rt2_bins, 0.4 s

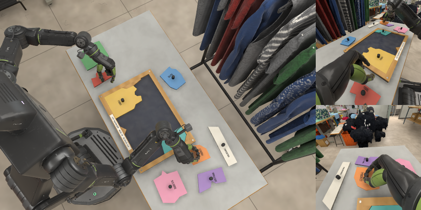R 468 -456 82, 54 -32 -78, -50 -86 0, 4, tips 15 32 124, 16 59 125, 6 44 66, -10 41 59, -22 41 53. L 397 100 77, -42 -39 -82, -67 75 -2, 17, tips 15 -24 125, 15 -69 126, 7 -44 74, -10 -40 66, -22 -39 59. Base. Camera 212 -477 1336, 21 24 -95, 74 -67 0

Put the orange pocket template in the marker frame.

0 119 152 133 128 128 188 255 128 128 128 128 128 128 128 128 128 128 128 128 128 128 128 128 164 128 129 131 185 210 128 128 128 128 128 128 128 128 128 128 128 128 128 128 128 128 128 128
